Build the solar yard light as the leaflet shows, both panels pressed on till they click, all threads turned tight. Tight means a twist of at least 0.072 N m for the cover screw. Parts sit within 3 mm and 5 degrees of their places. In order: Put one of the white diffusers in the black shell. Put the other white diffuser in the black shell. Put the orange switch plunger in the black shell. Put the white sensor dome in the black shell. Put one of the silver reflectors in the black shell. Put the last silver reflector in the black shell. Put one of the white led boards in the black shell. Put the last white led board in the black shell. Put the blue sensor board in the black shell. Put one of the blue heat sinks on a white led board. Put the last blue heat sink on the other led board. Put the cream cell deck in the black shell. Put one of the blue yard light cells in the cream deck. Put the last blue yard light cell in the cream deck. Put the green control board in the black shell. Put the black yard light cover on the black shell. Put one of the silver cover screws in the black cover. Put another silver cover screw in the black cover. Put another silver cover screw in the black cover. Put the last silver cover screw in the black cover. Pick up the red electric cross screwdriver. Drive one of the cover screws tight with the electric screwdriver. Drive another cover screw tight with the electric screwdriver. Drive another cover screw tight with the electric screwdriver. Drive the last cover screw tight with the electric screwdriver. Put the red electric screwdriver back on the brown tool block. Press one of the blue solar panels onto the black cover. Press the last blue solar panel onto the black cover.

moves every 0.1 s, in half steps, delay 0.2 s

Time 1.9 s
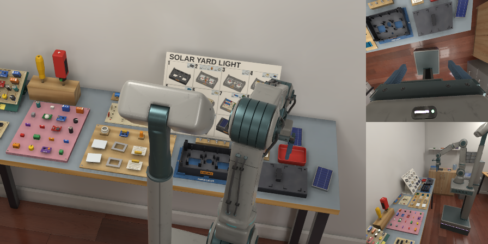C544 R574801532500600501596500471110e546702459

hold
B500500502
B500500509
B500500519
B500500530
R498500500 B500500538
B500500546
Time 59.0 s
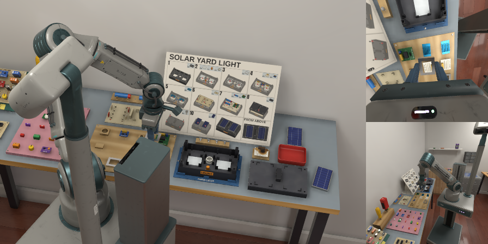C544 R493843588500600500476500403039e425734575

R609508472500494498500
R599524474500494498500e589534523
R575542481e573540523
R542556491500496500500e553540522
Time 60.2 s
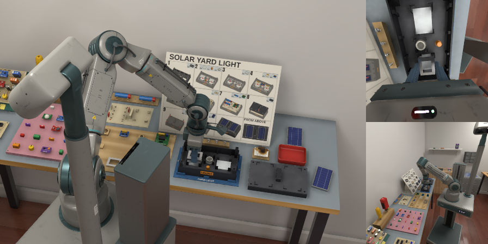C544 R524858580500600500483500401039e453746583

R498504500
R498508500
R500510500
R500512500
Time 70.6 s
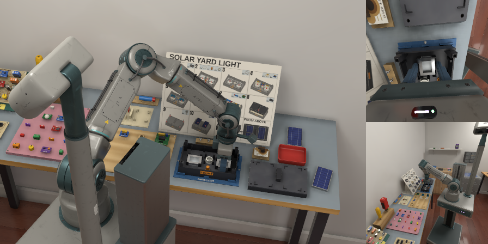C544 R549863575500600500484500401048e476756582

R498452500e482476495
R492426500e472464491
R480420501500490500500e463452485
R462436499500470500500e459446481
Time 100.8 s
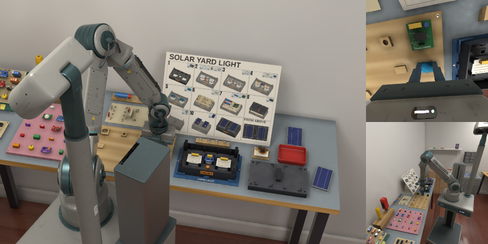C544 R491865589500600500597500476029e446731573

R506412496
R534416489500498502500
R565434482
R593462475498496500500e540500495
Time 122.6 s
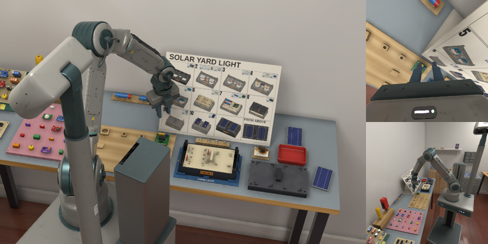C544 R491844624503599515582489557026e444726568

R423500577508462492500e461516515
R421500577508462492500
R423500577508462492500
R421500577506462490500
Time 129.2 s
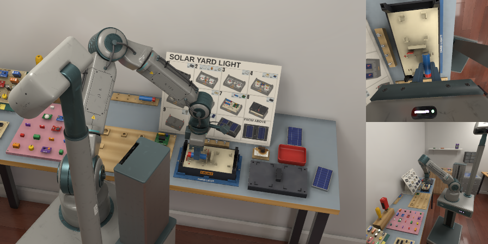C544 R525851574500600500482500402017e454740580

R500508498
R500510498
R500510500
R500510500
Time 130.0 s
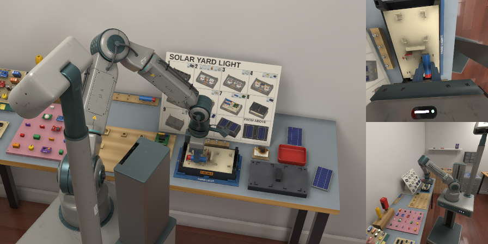C544 R525855574500600500482500402017e456742581

R500504500
hold
hold
R500500500
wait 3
R500500500500500500510
R500500500500500500509
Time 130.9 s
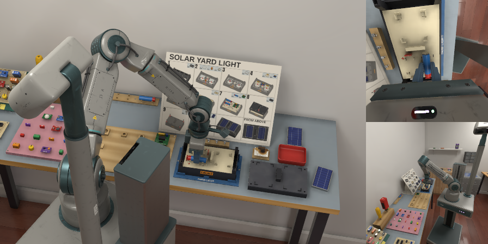C544 R525855574500600500482500402017e456742581

R500498500
R500484500
R496468504
R481450519502500500500
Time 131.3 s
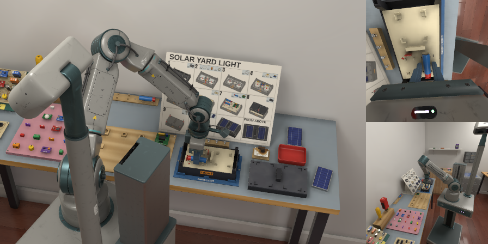C544 R525854574500600500482500402026e456742580

R465442537
R446456560506500500500
R433482576508500498500e432486494
R425498583508500498500e430496498
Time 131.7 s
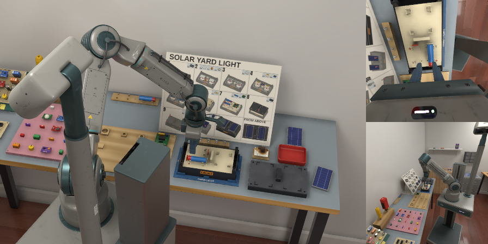C544 R517844584500600503482503402026e446735577

R423500585508498500500e434500498
R425498585508498500500
R425500585508500498500
R425500587508500498500
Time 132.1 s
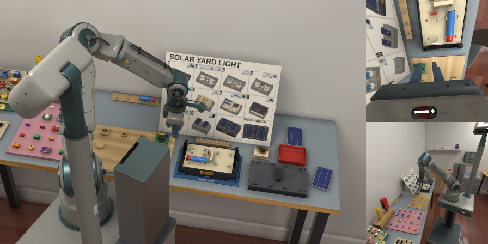C544 R503843599501600508483508402026e432735576

R427500587510500500500
R433500590510500500500
R439500594510500500500e456522508
R450500602508500498500
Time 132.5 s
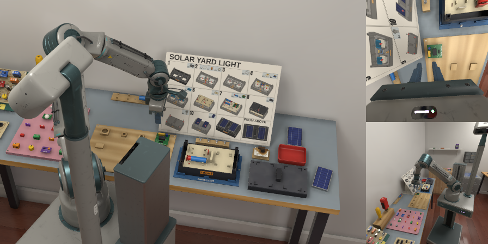C544 R488843617502599514483514402026e421736576

R462500605508500498500
R472502609510500500500
R482504611510500500500
R490516604510500498500
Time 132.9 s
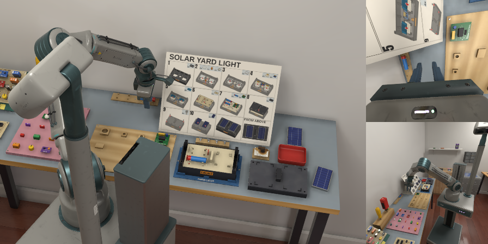C544 R478844642503598520483521404026e416744580

R493530592508500498500
R498544566508500498500
R501548542
R503540522506500500500e507532518
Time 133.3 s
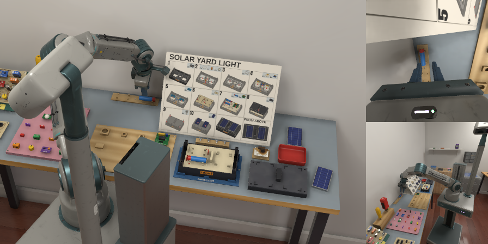C544 R477849658505597524483525405026e418755587

R502528510
R502514502
R502504500
hold
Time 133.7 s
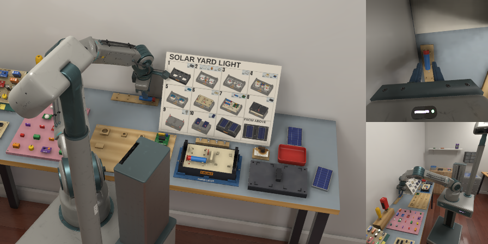C544 R477856661505596527483527405026e419759590

hold
R502514504502500500500
R504530508504500498500
R504538510
R502534510502500500500
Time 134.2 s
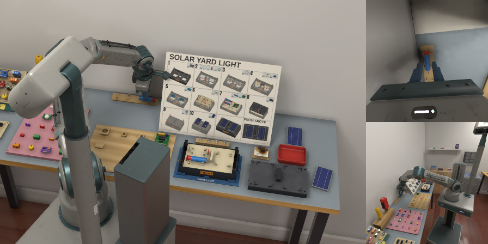C544 R478859662505596528484529406026e420761590

R500524506
R500514504
hold
R500504502
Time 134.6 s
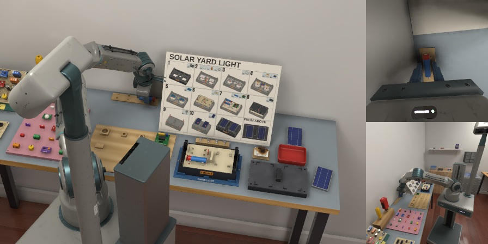C544 R478864663505596529484529406026e421764592

R500504502500500500485
hold
hold
hold
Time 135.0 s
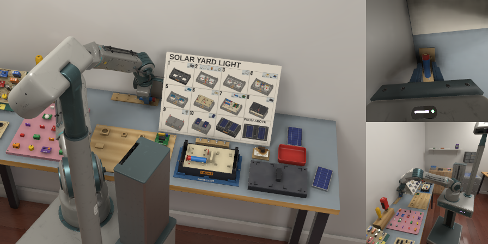C544 R478864664505596529484529406017e421764592

R500500500500500500493
R500486494500500500504
R498466488
R497436480
R493416468e477442469
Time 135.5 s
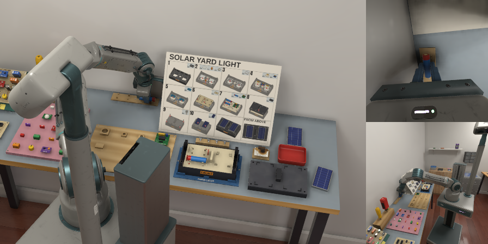C544 R478862663505596529484529406017e420762591

R490414446498500500500
R487430422496500500500
R489456402492500502500
R498480392490500502500
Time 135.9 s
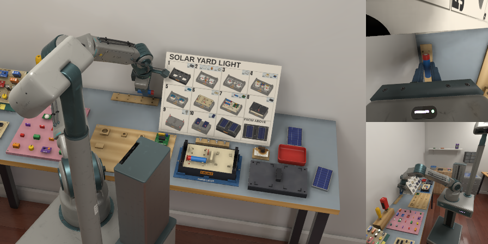C544 R476846654505596529484529406017e415748582

R522496393488500502500
R548500400488500502500e521474485
R571500409488500502500e538486499
R579502415488500502500e548490504
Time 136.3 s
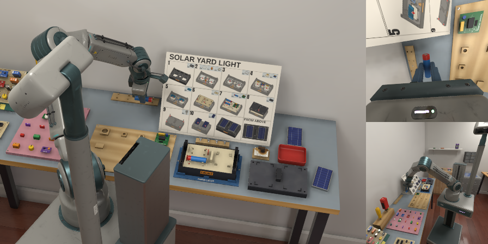C544 R478842633504597523483523404017e416738576

R585500419490500502500e554492508
R585500419490500500500
R583500421490500500500
R581502421488500502500
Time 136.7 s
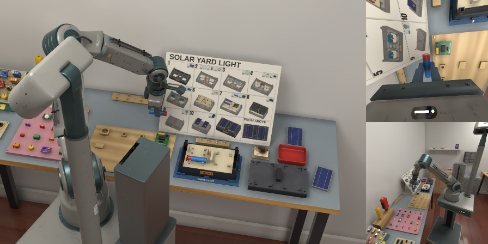C544 R495842616502599515483516403017e427736577

R583500419490500502500
R583500421490500502500
R579502423490500500500e560516510
R574510429490500500500
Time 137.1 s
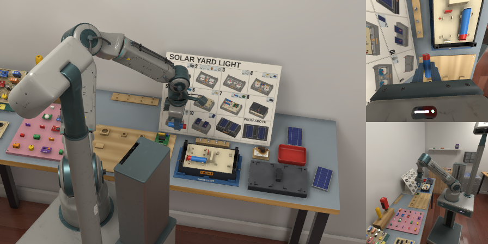C544 R512842599501600508483508402017e441736578

R554524448492500500500
R535538467494502500500
R515538483496500500500
R506528494496500500500
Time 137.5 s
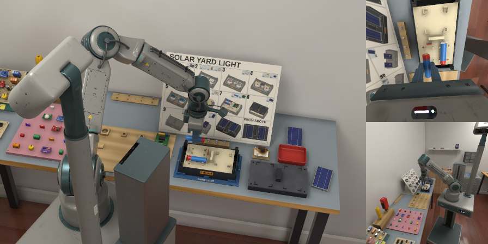C544 R526846586500600502483502401017e452741581

R502514498
hold
hold
hold
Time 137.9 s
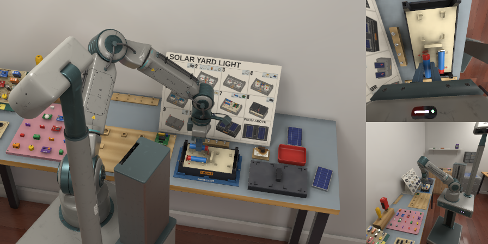C544 R527851584500600500483500402017e454744582

R500500502
R500504502502498500500
R500508500
R500510500
R500512500
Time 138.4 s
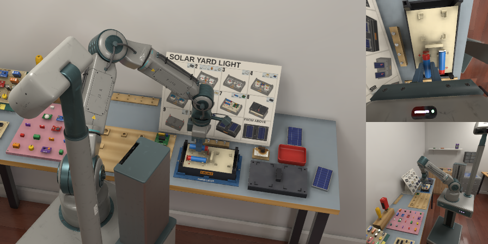C544 R527852585500600500484500401017e454744582

R500512500
R500510500
R500510500
R500510500
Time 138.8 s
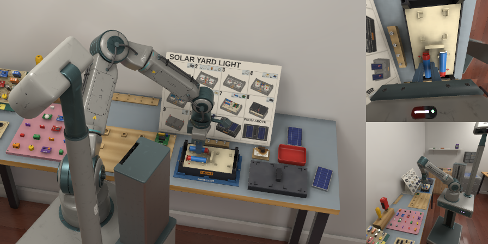C544 R527855585500600500484500401017e455745583

hold
hold
R500504500500500500510
R500504500500500500509
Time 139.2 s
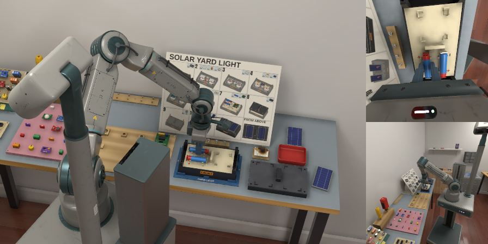C544 R527855585500600501484501401018e455746583

R500502500
hold
R500494500
R500480500
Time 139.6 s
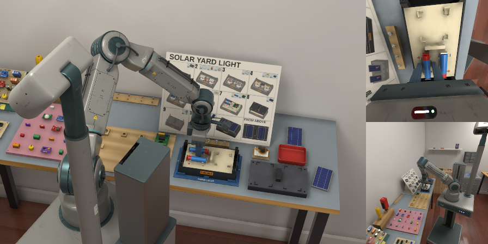C544 R527856585500600501484501401026e455746583

R494464502500496500500
R482448511500490500500e468474489
R471444519500480500509
R459460529498462500500
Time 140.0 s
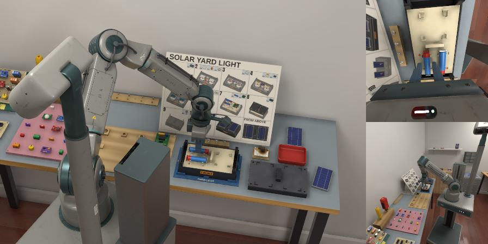C544 R525847586500600501488501401026e452742581

R451480532500446500500
R447494536500440500500
R447500536500438500500
R447500536500438500500
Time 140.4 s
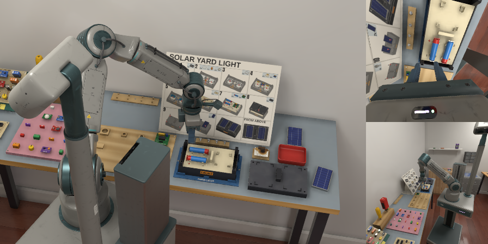C544 R516843592500600501521501402035e444736577

R447500536500440502500
R447500536500440500500e476488489
R449502536500438500500e476490491
R449510536500438500500
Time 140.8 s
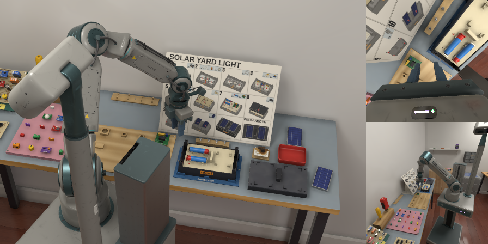C544 R505843600500600500561500421035e439732574

R453520532500440500500
R463532525500444500500
R477540517500450500500
R488540508500458500500
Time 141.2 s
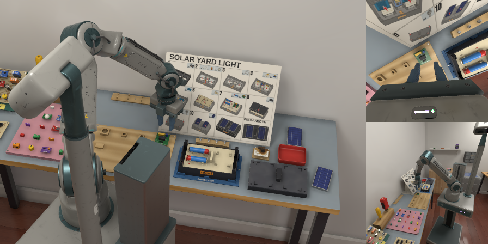C544 R496847606500600500589500454035e437731574

R496534502500466502500
R498524500500476502500
R500514500500486500500
R500506500
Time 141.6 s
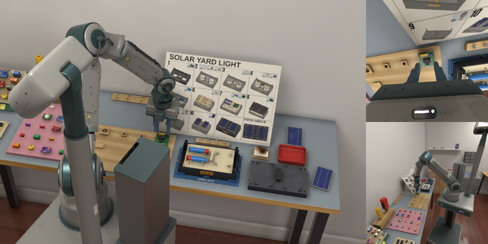C544 R494855607500600500598500479035e441733576

hold
hold
R500500500
R500504500
R500514498502498500500
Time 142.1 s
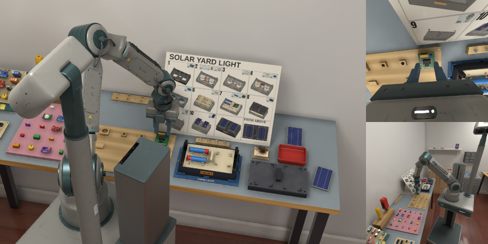C544 R494855607500600500598500480035e441734576

R500524498502496500500
R500530498
R498530500
R500520500
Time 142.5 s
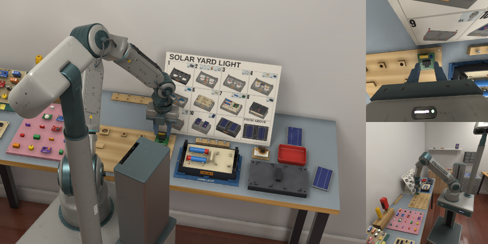C544 R494859607500600501598500482035e443736577

R500510500
hold
hold
R500500500500500500480
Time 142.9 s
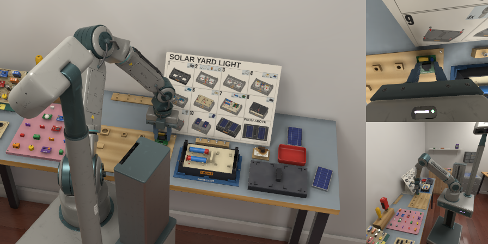C544 R494863607500600500598500482035e444737579

hold
hold
hold
hold
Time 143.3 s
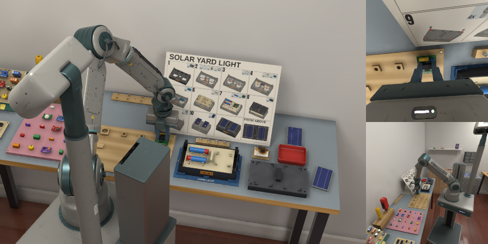C544 R494863607500600500598500482023e444737579

R500488500
R500470500
R502442498e477472477
R506418496
R529418481
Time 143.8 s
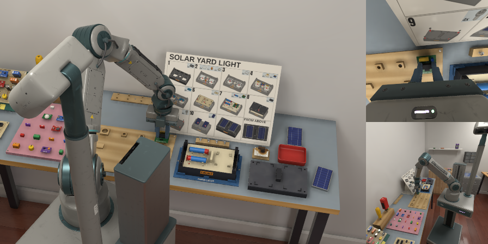C544 R495854607500600501598500482023e442734576

R563440464
R586468451
R596488445
R598498442
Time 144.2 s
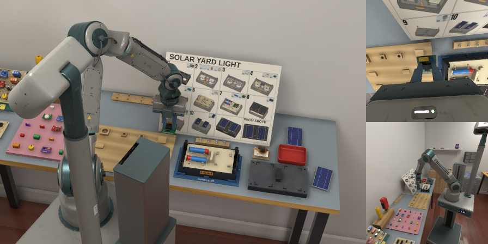C544 R505844601500600501598500482023e446728570

R598500442e564514500
R598500442
R596500443
R598500442
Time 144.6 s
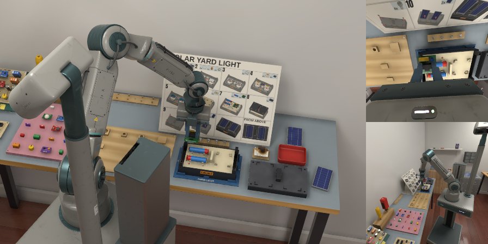C544 R526843589499600500598501482023e460730569

R592502447
R575514457
R553528470500498498500
R529534483
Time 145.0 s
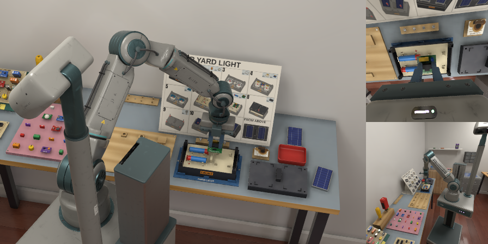C544 R546845577499600500598501482023e474734567

R512530494
R502518498
hold
hold
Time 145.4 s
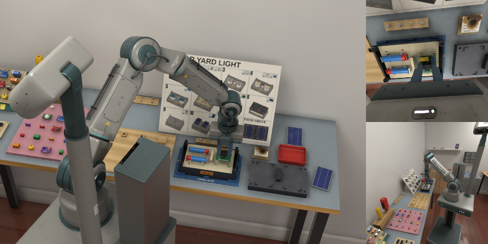C544 R549851576500600500599500483023e479738567

hold
R500502500
R500506502500502502500
R500510502
R500512500
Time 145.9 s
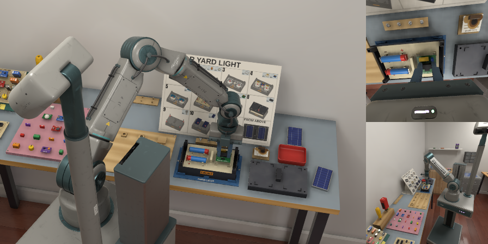C544 R549851576500600500598500482023e479738568

R498510500
R498510500
R500512500
R500512500
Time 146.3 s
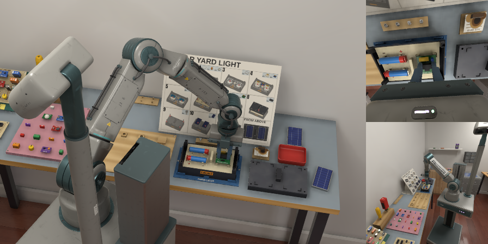C544 R548853576499600500598501482023e480739568

R500508500
Re496506508
hold
hold
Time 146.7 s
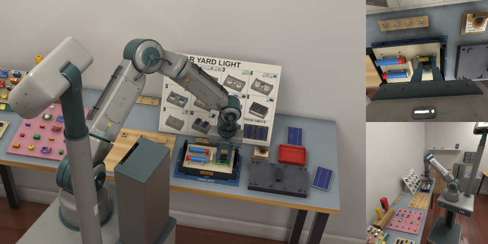C544 R549855576500600500598500482023e481740569

R500502500500500500510
R500502500500500500508
hold
R500490498
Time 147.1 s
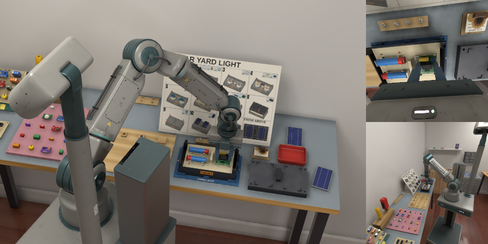C544 R549855576500600500598500482031e480741569

R500474498
R514456496
R532442491
R559452482
